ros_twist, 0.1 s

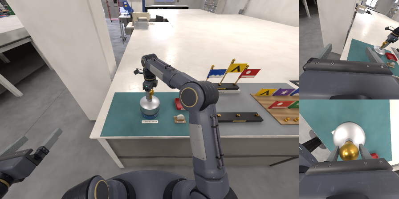R 571 -1 196, 0 0 -100, 94 -34 0, 63. L 211 359 334, 96 10 -28, 15 -97 17, 110. Base. Head 0 45. Camera 53 1 664, 71 0 -71, 0 -100 0

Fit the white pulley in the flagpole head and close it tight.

right_twist: {linear: {x: 0.000, y: 0.001, z: 0.004}, angular: {x: 0.00, y: 0.00, z: 0.00}}
right_gripper: {position: 0.023}
left_twist: {linear: {x: 0.000, y: 0.000, z: 0.000}, angular: {x: 0.00, y: 0.00, z: 0.00}}
left_gripper: {position: 0.110}
cmd_vel: {linear: {x: 0.000, y: 0.000}, angular: {z: 0.00}}
head: {pan: 0.00, tilt: 0.00}
